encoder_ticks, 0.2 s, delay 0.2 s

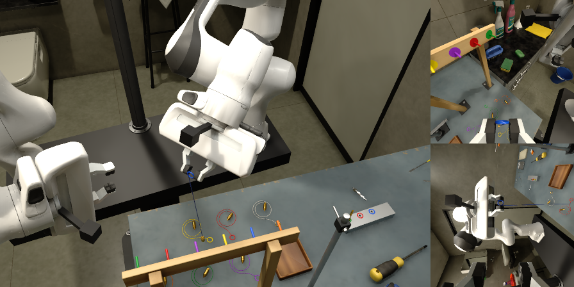R joints 17 -20 -11 135 75 89 -26, 447 -121 412, -22 96 -17, 4 -17 -98, 40. L joints 39 -27 0 142 37 21 -42, 470 37 394, 43 -62 -65, -79 -61 5, 16. Camera 895 -75 970, -62 23 -75, 34 94 0
2243,1824,1926,3584,2903,3066,1751,40,2490,1746,2049,3661,2469,2282,1568,16

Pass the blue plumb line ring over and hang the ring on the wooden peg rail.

2238,1829,1916,3578,2893,3081,1751,40,2284,1770,2201,3633,2301,2279,1853,11
